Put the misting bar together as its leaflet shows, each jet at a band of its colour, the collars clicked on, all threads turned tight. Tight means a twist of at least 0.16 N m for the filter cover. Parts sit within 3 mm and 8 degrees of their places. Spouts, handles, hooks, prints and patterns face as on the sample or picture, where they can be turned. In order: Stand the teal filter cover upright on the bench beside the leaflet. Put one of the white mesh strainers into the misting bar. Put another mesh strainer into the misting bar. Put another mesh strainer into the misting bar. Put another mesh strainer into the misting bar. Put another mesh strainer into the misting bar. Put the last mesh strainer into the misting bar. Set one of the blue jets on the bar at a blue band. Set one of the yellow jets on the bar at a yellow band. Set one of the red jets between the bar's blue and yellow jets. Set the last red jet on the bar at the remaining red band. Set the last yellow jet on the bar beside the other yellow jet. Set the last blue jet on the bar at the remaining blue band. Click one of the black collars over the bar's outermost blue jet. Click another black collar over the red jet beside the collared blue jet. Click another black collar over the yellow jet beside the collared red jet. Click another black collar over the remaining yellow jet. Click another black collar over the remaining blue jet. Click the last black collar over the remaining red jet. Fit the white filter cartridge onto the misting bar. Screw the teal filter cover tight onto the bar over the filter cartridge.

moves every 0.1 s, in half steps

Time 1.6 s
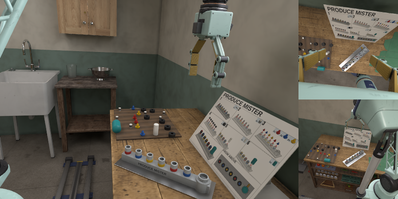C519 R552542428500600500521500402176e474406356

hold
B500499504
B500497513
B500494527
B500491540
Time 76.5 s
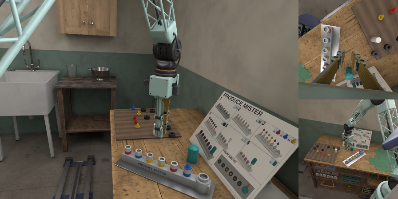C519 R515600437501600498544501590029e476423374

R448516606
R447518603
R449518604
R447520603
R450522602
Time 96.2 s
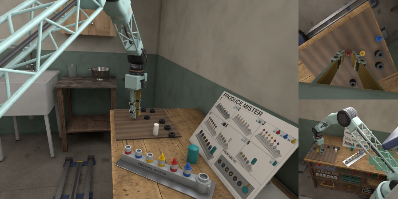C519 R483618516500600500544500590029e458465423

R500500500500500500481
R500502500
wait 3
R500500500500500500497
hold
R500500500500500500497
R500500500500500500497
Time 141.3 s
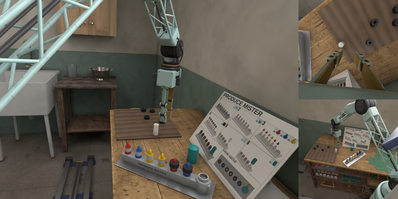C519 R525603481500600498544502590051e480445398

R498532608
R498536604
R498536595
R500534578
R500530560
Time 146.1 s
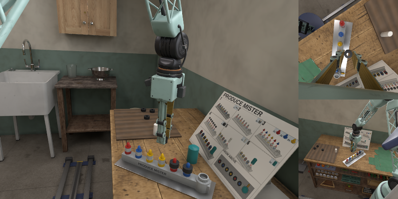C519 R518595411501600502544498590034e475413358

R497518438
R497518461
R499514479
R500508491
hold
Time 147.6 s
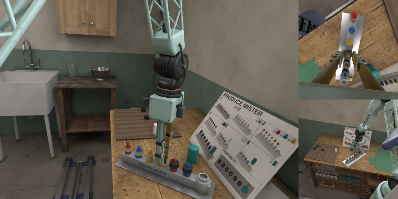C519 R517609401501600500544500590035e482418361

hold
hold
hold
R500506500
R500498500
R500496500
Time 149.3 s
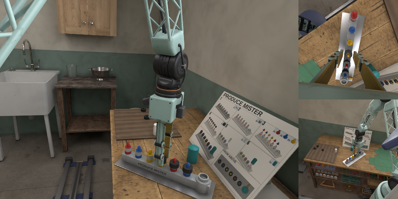C519 R517609401501600500544500590045e483419362

R500472500
R500456500
R500450504
R496458522
R493472546500500500505
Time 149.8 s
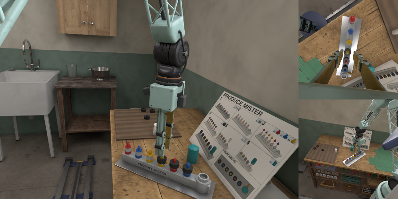C519 R517599403501600500544499590045e477413356

R492488576
R490496598
R487504609
R485508613
R487510614
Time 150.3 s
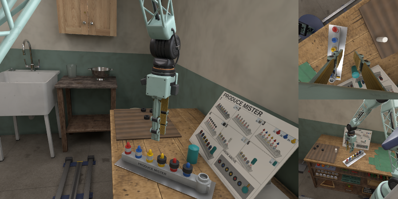C519 R514597428501600499544501590050e473419369

R487514614
R487514614
R485516613
R486518611
R488520612
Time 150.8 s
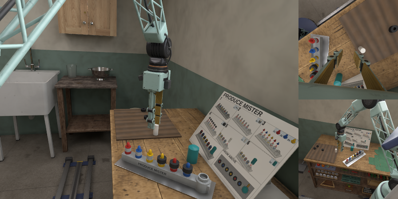C519 R510601458501600498544502590050e471431387

R487518614
R487520614
R488522612
R488522612
R488524612
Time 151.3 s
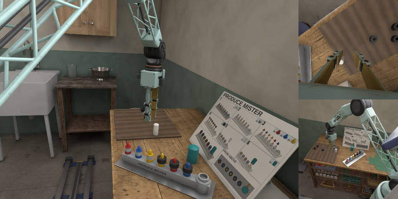C519 R506606487501600498544502590050e470447405

R489524610504500500500
R489526606
R489524599
R491522582
R494520566
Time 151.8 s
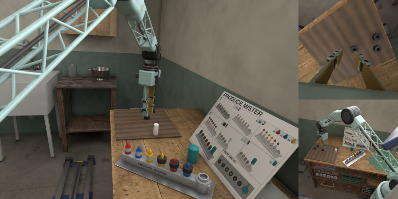C519 R502611514500600497544502590050e468466420

R497516543
R498512526
R501506512
R502502505504500500500
hold
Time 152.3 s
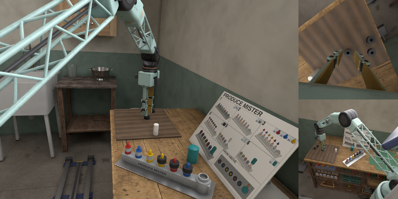C519 R502614520500600499544501590050e467472424

hold
R501508498
R501516498
R501524498
R501526498
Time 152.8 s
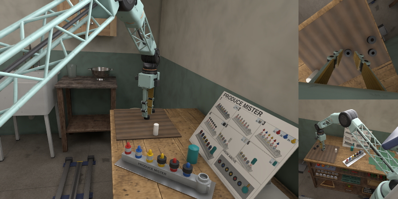C519 R502617520500600500544500590050e468472424

R501520498
R500512500
hold
hold
R500500500500500500477
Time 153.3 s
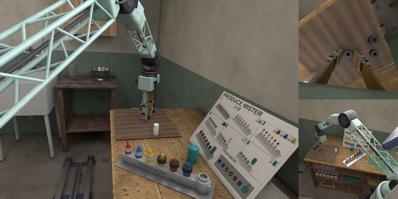C519 R502620520500600500544500590050e468474425

hold
R500502500
hold
hold
hold
hold
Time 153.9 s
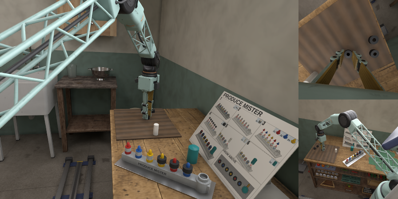C519 R502620520500600500544500590034e468474425

R500502500500500500490
hold
hold
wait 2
R500490496
R500478487
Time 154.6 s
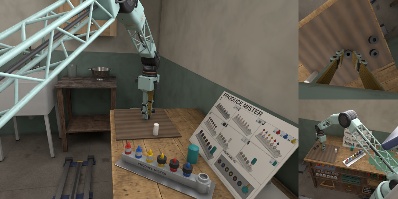C519 R502619519500600500544500590034e468473425

R501464461
R502460432
R503460406
R502462394
R502468390
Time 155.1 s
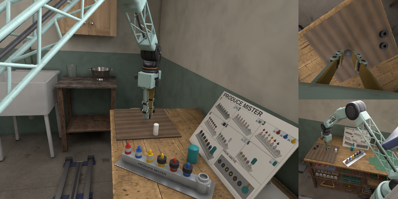C519 R503609498501600503544497590034e468454411

R501472387
R503474388
R503476388
R503478388
R504480386
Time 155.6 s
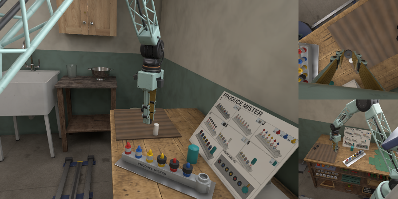C519 R504603468501600502544497590034e468435394

R502482385
R502482385
R504484386
R504486386
R504490386
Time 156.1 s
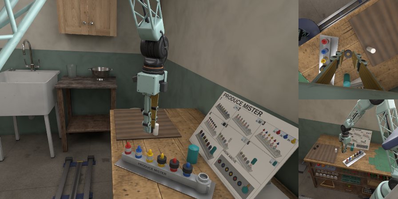C519 R505599438501600502544498590034e469421376

R503490388
R502492390
R503496397
R504502415
R503506435
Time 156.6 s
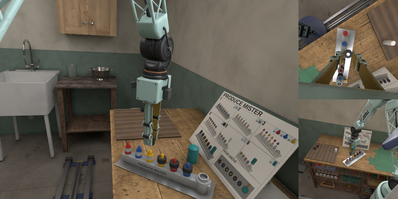C519 R506597412500600502544498590034e470413360

R501508456
R501508471
hold
hold
hold
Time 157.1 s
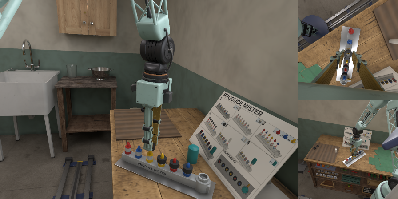C519 R506599407500600500544500590034e471412359

R500508500
R500518500
R502530501
R502536501
R500536500
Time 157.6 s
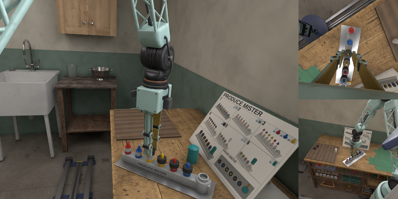C519 R506605407500600500544500590034e474415363

R498534499
R500526500
R500518500
R500516500
hold
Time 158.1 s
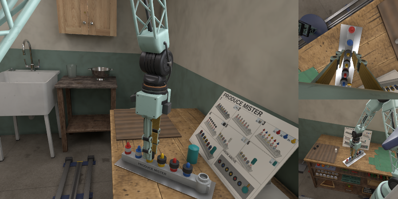C519 R506608407500600500545500590034e476418366

hold
R500506500
R500498500
R500496500
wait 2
R500498500500500500510
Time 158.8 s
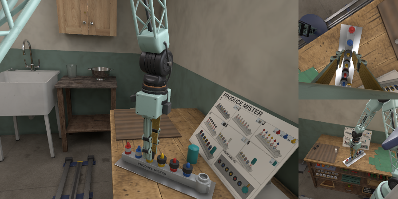C519 R506608407500600500545500590034e475418365

R500500500
hold
hold
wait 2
R500488500
R501472503
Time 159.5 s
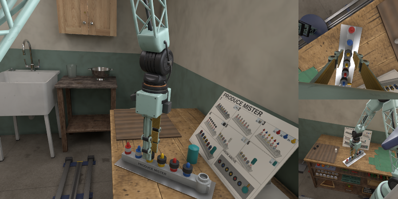C519 R506607407500600500545500589044e475417365

R501454512
R500446527500500500506
R502454559
R505468591
R505486609
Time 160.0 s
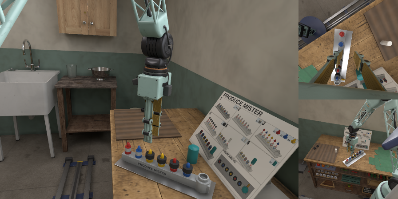C519 R506596422501600500545500589050e469414363

R505494614
R504502615
R506506616
R505510614
R505512614
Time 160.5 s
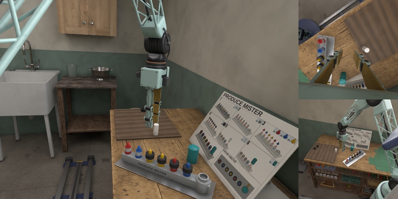C519 R507596451500600498545502589050e469424380

R504514615
R504516615
R505518614
R505520614
R507520614
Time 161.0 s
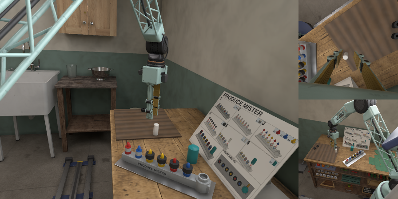C519 R508600481500600498545502589050e470439397

R507520614
R505522614
R505524614
R507526614
R505526614
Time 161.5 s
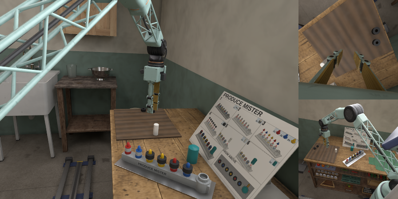C519 R509605511500600498545502589050e471460415

R505526614
R506528612
R505530609
R505530600
R505526585
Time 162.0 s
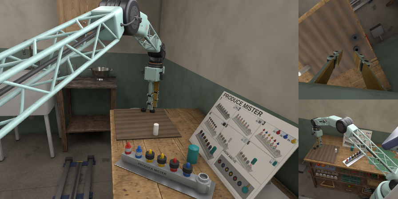C519 R510611538500600498545502589050e472491432

R505524567
R504516546
R501512530
R500506513
hold
